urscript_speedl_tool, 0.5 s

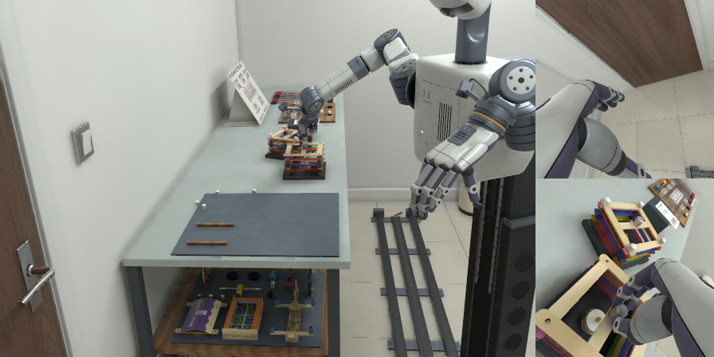R 103 643 1972, -1 100 0, -8 0 100, 12, tips 15 31 125, 24 58 126, 7 58 125, -10 40 63, -21 40 57. L 282 393 846, 0 100 0, 95 0 30, 96, tips 15 12 123, 21 -106 124, 4 -106 125, -13 -107 122, -28 -104 102. Base. Camera 761, -2 37 93, 100 6 0

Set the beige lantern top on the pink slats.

speedl(in_tool([0.000, 0.000, 0.010, 0.00, 0.00, 0.00]), a=5) # right
rq_move(218) # right
set_thumb([-0.003, -0.014, 0.002]) # right
set_index([0.001, 0.012, 0.002]) # right
set_middle([0.000, 0.008, 0.001]) # right
set_ring([0.000, 0.000, 0.000]) # right
set_little([0.000, 0.000, 0.000]) # right
speedl(in_tool([0.000, 0.000, 0.000, 0.00, 0.00, 0.00]), a=5) # left
rq_move(0) # left
set_thumb([0.000, 0.000, 0.000]) # left
set_index([0.000, 0.000, 0.000]) # left
set_middle([0.000, 0.000, 0.000]) # left
set_ring([0.000, 0.000, 0.000]) # left
set_little([0.000, 0.000, 0.000]) # left
set_base([0.000, 0.000, 0.000])
